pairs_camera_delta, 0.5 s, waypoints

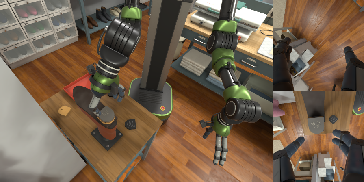R -97 46 506, -7 62 78, 65 -56 51, 70, tips 0 -44 145, 12 42 147, -12 42 147. L 319 241 624, -13 92 38, 8 -37 92, 126, tips 0 75 145, 12 -74 147, -12 -74 147. Base. Camera 743, 7 -63 -77

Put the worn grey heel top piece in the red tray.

R: position x=-1 y=+6 z=+8 grip=+1 thumb thumb_x=+0 thumb_y=+0 thumb_z=+0 index index_x=+0 index_y=+0 index_z=+0 middle middle_x=+0 middle_y=+0 middle_z=+0 | L: position x=-1 y=+7 z=+8 | base forward=+0 left=+0 turn_left=+0.0
